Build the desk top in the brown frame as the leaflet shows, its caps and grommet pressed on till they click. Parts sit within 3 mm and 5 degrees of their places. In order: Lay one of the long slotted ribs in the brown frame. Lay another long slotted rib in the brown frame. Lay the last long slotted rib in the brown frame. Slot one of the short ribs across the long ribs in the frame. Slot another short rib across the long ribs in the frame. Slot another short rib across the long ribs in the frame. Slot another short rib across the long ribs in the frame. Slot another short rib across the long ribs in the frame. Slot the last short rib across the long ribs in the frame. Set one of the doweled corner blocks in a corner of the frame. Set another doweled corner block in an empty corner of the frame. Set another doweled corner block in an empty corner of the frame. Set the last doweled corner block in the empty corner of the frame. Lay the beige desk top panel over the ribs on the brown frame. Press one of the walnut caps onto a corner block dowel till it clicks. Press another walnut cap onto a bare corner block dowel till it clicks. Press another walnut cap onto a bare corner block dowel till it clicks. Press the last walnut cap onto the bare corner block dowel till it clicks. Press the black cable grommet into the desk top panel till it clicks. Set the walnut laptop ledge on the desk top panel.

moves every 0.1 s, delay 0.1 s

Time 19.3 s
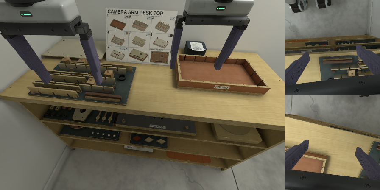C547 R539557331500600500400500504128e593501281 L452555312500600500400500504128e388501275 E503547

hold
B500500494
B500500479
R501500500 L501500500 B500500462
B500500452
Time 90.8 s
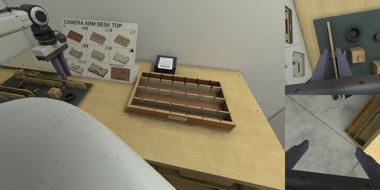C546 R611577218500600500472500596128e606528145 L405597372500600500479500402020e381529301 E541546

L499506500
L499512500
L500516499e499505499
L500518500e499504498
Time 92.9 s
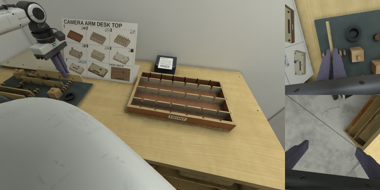C546 R611577218500600500472500596128e606528145 L407591372500600501477501403005e381530301 E541546

L546487490500515498500
L557495487500518498500
L562499486500519498500
L562500486500520497500
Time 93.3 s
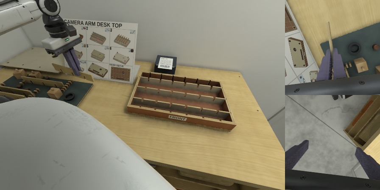C546 R611577218500600500472500596128e606528145 L430588366502600501453502412005e384531306 E541546

L562499486500520497500
L562499486500520497500
L562499486500519497500
L562499486500519497500
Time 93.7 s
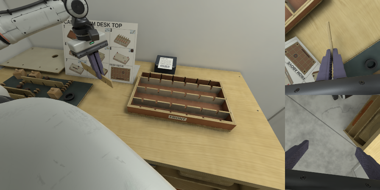C546 R611577218500600500472500596128e606528145 L458587360506600500429504430005e393534318 E541546

L561499485500520498500e534509532
L561498486500520498500e538507531
L562498486500519497500e541505528
L562499486500519497500
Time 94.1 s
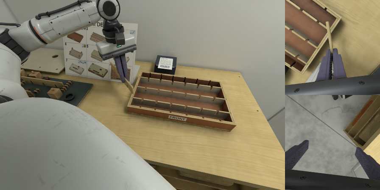C546 R611577218500600500472500596128e606528145 L485587354509600497411506455005e410538332 E541546

L561499486501520497500
L561499486501520497500
L562498485500519497500
L562499485500519497500
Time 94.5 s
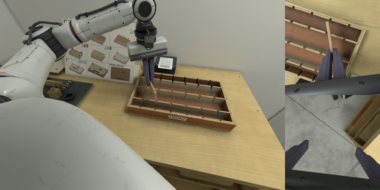C546 R611577218500600500472500596128e606528145 L513586347511599494402510483005e434540341 E541546

L561499486501519497500
L559499486501519497500e553496502
L554501487501517497500
L544504489501515498500
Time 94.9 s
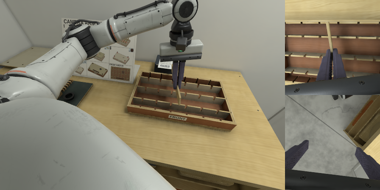C546 R611576218500600500472500596128e606528145 L538585341512599491402513512005e458539342 E541546

L526510494501509498500
L510515498
L501511501
L499504501
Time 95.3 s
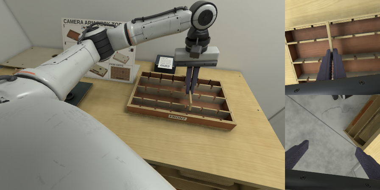C546 R611576218500600500471500596128e606528145 L546590339513599491403514520005e464541341 E541546

hold
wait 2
L500501500
L499503499500500501500
L499505498500501501500
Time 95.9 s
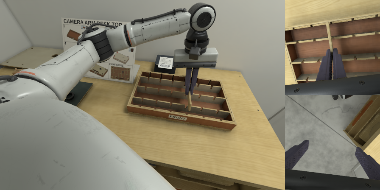C546 R611576218500600500472500596128e606528145 L545591339512599491403514520005e464541341 E541546

L499505498
L500505499
L499504500499499500500
L497503500
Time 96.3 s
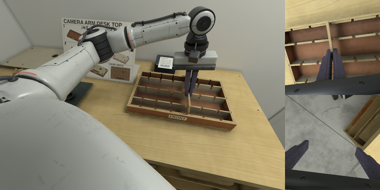C546 R611576218500600500472500596128e606528145 L545593339512599492403514520005e464542341 E541546

L496502501498499501500
L497502500498498501500
L499502500499498501500
L500502501500499503500
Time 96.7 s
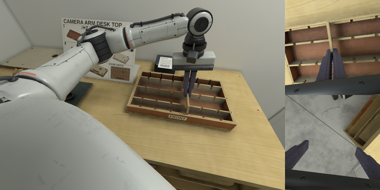C546 R611576218500600500472500596128e606528145 L544593339512599491403514519005e463543341 E541546

L502503502501499504500
L503503502501499503500
L502503502502500501500
L501502502502500499500
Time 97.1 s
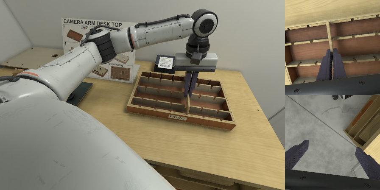C546 R611576218500600500472500596128e606528145 L545595339508599493402509520005e466542340 E541546

L501502501501499498500
L501502501501499498500
L500502502502500498500
L498502502501501498500
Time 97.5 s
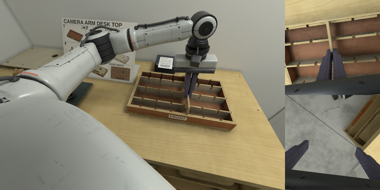C546 R611576218500600500472500596128e606528145 L545595339510599494403511520005e465543340 E541546

L497501502
L497501502501501499500
L497501502501502500500
L498502501501501503500
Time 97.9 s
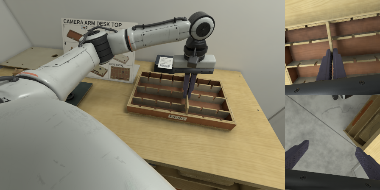C546 R611576218500600500472500596128e606528145 L544596339510599495403511521005e463543341 E541546

L499503500502500505500
L500504499502500506500
L500505499502500505500
L500506500501500504500
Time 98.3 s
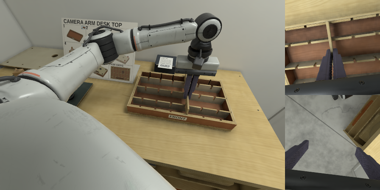C546 R611576218500600500472500596128e606528145 L545597339503600497402504521005e469542340 E541546

L500505500500500503500
L500505500500500503500
L500505499
L500505498501500501500
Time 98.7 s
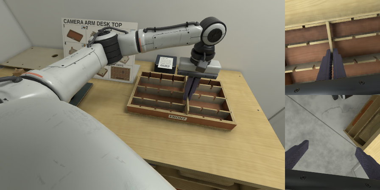C546 R611576218500600500472500596128e606528145 L545599339499600497402500521005e471543339 E541546

L500504500
L500504501
L500504501
L500505501
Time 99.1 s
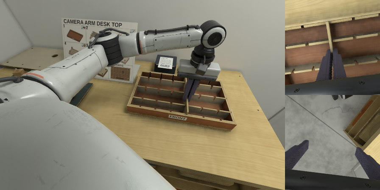C546 R611576218500600500472500596128e606528145 L545601339499600498402499521005e471544339 E541546

L500505500
L500505500
L500505500
L500506500
